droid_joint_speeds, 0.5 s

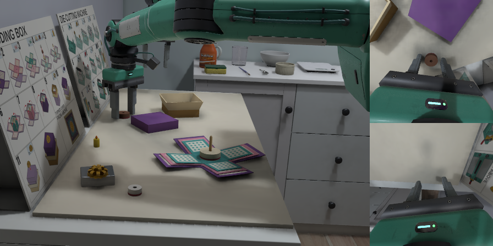R joints 90 51 -90 85 -91 89 -77, 662 -360 947, 2 0 -100, 93 36 2, 55. L joints 90 -3 -105 54 99 -77 26, 695 -77 863, 0 0 -100, 50 87 0, 50. Torso joints 597. Camera 398 1105 1213, 10 -95 -30, -99 -12 4

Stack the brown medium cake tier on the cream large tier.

[0.00, 0.00, 0.00, 0.00, 0.00, 0.00, 0.00, 0.50, 0.00, 0.00, 0.00, 0.01, -0.01, 0.01, 0.01, 0.72, 0.000]
